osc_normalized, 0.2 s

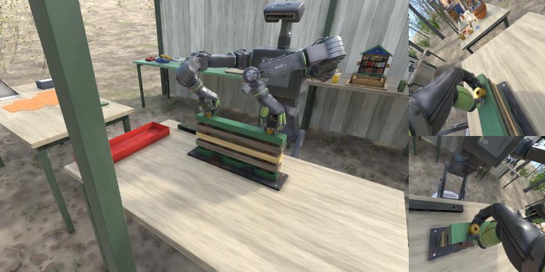R 509 -143 1013, -2 0 -100, -82 57 1, 23, tips 15 27 124, 24 65 126, 7 66 126, -10 40 66, -22 39 59. L 506 157 1012, 0 0 -100, 10 -99 0, 22, tips 15 -29 125, 24 -65 126, 6 -65 126, -10 -40 66, -22 -39 59. Base. Camera 1325 435 1399, -72 -53 -45, -59 81 0

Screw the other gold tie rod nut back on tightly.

[0.001, -0.002, -0.001, 0.005, 0.001, -0.314, 0.89, 0.019, 0.153, -0.061, -0.012, -0.071, -0.030, -0.006, -0.068, -0.035, 0.000, 0.000, -0.010, 0.005, 0.007, -0.009, 0.000, 0.000, 0.000, -0.001, -0.009, -0.314, 0.90, 0.013, -0.135, -0.070, -0.006, 0.070, -0.024, -0.007, 0.067, -0.030, 0.000, 0.000, -0.013, 0.005, 0.000, -0.013, 0.000, 0.000, 0.000]
